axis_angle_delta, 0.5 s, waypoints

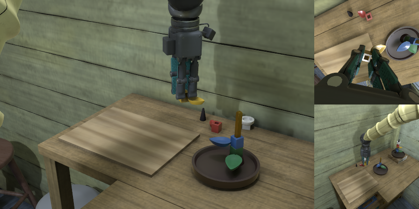R 802 -110 950, 1 1 -100, -67 -75 -1, 20. Camera 13 -518 1331, 77 47 -43, 52 -86 -2

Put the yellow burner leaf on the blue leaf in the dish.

position: -1.7 -6.9 4.0; rotation: -0.01 0.01 -1.00 36.8; gripper: 1.0
